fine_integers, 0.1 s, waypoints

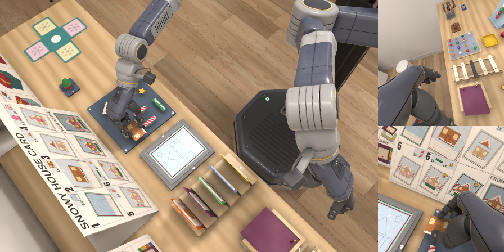R 642 -275 59, 2 40 -92, 100 -7 0, 14, tips 15 26 124, 15 65 126, 7 44 67, -9 41 59, -21 41 54. L 554 195 276, 19 -12 -98, 20 -97 16, 96, tips 15 12 123, 21 -106 124, 4 -106 125, -13 -107 122, -28 -104 102. Camera 812 142 922, -30 -32 -90, -68 73 -3
64243,-27464,5909,-20683,-19307,-4253,1371,1496,2569,12447,1546,6489,12597,671,4390,6701,-941,4101,5945,-2120,4071,5362,55427,19495,27641,29726,3302,2619,9600,1501,1204,12307,2112,-10570,12422,396,-10624,12529,-1256,-10689,12155,-2815,-10439,10221

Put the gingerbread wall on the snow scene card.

60920,-20980,6909,-20172,-18843,-5056,0,1529,3310,12276,1641,5705,12400,663,4387,6682,-950,4118,5940,-2075,4001,5369,55372,19564,27572,29743,3251,2624,9600,1501,1204,12307,2112,-10570,12422,396,-10624,12529,-1256,-10689,12155,-2815,-10439,10221
